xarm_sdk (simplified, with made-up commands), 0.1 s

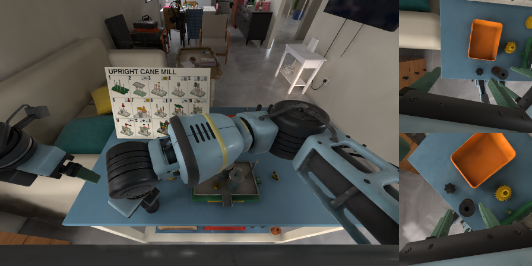R 318 156 100, 12 23 -96, 86 -50 -1, 61. L 342 311 185, 16 -2 -99, -18 -98 -1, 110. Base. Head 0 48. Camera 184 0 509, 67 0 -74, 0 -100 0
right.set_servo_cartesian([318.5, 155.9, 100.4, -179.3, -15.3, 59.6])
right.set_gripper_position(468)
left.set_servo_cartesian([341.7, 311.0, 185.0, -179.6, -9.5, -10.3])
left.set_gripper_position(850)
base.move(0.0, 0.0, 0.0)
head.move(0.0, 48.0)

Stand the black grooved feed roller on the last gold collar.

right.set_servo_cartesian([319.5, 155.9, 79.4, -179.2, -15.3, 59.6])
left.set_servo_cartesian([341.8, 310.8, 185.1, -179.6, -9.5, -10.3])
base.move(0.1, -0.1, 0.0)
